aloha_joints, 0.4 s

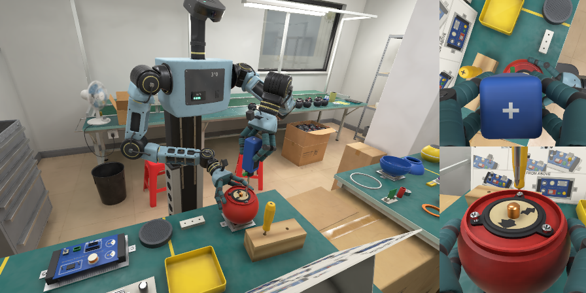R joints -8 19 -54 107 -66 -56 173, 431 -56 100, 95 0 -31, 0 -100 -1, 112, tips 19 -63 131, 19 66 130, -19 71 128, -19 -69 129. L joints 66 8 -53 86 68 -98 71, 487 -59 310, 4 -35 -93, -99 -10 0, 35, tips 19 25 130, 19 -27 130, -19 -26 131, -19 26 131. Torso joints 914. Base. Camera 897 -499 614, -72 54 -43, 58 81 4
[1.151, 0.141, -0.933, 1.502, 1.184, -1.717, 1.237, 0.31, 0.019, 0.025, 0.130, 0.019, -0.027, 0.130, -0.019, -0.026, 0.131, -0.019, 0.026, 0.131, -0.142, 0.334, -0.943, 1.861, -1.160, -0.984, 3.014, 1.00, 0.019, -0.063, 0.131, 0.019, 0.066, 0.130, -0.019, 0.071, 0.128, -0.019, -0.069, 0.129, 0.914, 0.000, 0.000, 0.000]

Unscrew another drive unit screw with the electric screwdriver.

[1.151, 0.125, -0.942, 1.472, 1.167, -1.695, 1.223, 0.18, 0.019, -0.001, 0.120, 0.019, 0.012, 0.112, -0.019, 0.013, 0.111, -0.017, -0.013, 0.112, -0.140, 0.332, -0.941, 1.855, -1.160, -0.985, 3.015, 0.88, 0.018, -0.031, 0.134, 0.021, 0.021, 0.134, -0.017, 0.018, 0.133, -0.017, -0.027, 0.134, 0.914, 0.000, 0.000, 0.000]
